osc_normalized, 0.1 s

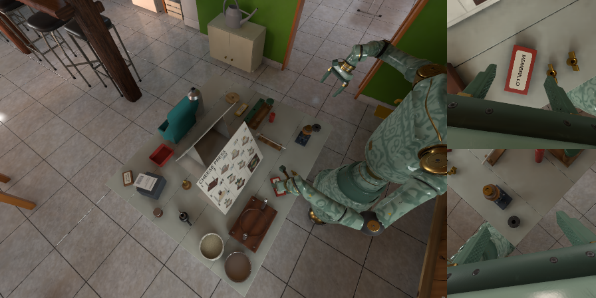R 442 -212 300, 31 28 -91, 65 -76 -1, 110. L 541 336 93, 24 -33 -91, -82 -57 0, 80. Base. Camera 652 796 1156, 21 -45 -87, -94 -35 -4

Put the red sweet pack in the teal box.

[0.000, 0.000, 0.000, 0.000, 0.000, 0.000, -1.00, -0.002, 0.000, -0.026, 0.000, 0.000, 0.000, -0.38, 0.000, 0.000, 0.000]
